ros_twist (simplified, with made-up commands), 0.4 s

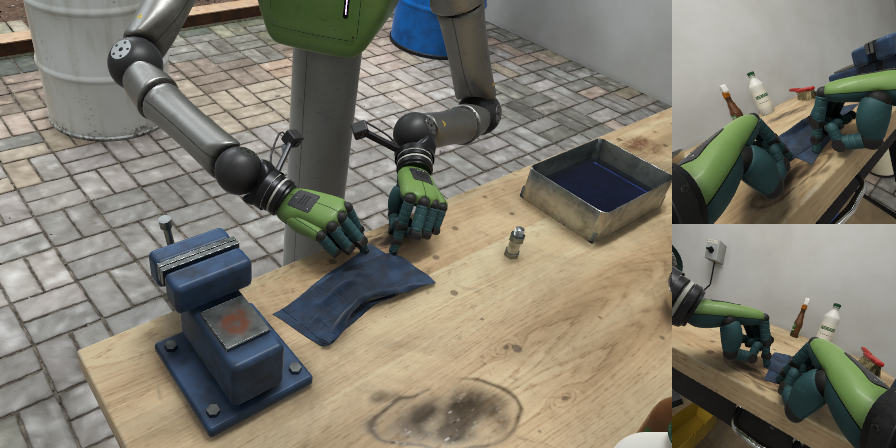R 509 230 909, -12 65 -75, 39 72 57, 0, tips 21 44 80, 17 48 124, 6 44 75, -10 41 66, -22 38 60. L 488 281 912, 62 -2 -78, -71 -44 -55, 0, tips 21 -44 80, 17 -47 124, 6 -43 74, -10 -40 66, -23 -39 59. Camera 1224 361 1518, -77 -19 -62, -30 95 9

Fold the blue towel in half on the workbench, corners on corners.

right_twist: {linear: {x: 0.000, y: 0.000, z: 0.000}, angular: {x: 0.00, y: 0.00, z: 0.00}}
right_gripper: {position: 0.000}
right_thumb: {thumb_x: 0.000, thumb_y: 0.000, thumb_z: 0.000}
right_index: {index_x: 0.000, index_y: -0.002, index_z: 0.001}
right_middle: {middle_x: 0.000, middle_y: 0.000, middle_z: 0.000}
right_ring: {ring_x: 0.000, ring_y: 0.000, ring_z: 0.000}
right_little: {little_x: 0.000, little_y: 0.000, little_z: 0.000}
left_twist: {linear: {x: 0.008, y: 0.005, z: 0.001}, angular: {x: 0.00, y: 0.00, z: 0.00}}
left_gripper: {position: 0.000}
left_thumb: {thumb_x: 0.000, thumb_y: 0.000, thumb_z: 0.000}
left_index: {index_x: 0.000, index_y: 0.000, index_z: 0.000}
left_middle: {middle_x: 0.000, middle_y: 0.000, middle_z: 0.000}
left_ring: {ring_x: 0.000, ring_y: 0.000, ring_z: 0.000}
left_little: {little_x: 0.000, little_y: 0.000, little_z: 0.000}
